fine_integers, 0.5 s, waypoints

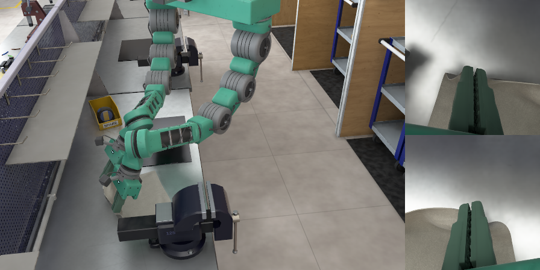R 648 108 58, 62 -20 -76, -31 -95 0, 2. L 706 253 52, 42 -15 -89, -32 -95 0, 2. Base. Camera 1151 1065 922, -60 -57 -56, -67 74 -4
64847,10782,5787,28146,-4466,10355,184,70612,25275,5221,29445,-4814,6969,236,0,0,0

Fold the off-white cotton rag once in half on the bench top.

58028,13578,8336,27907,-4348,10775,0,64130,28038,7742,29553,-4105,7440,505,-2,0,-1
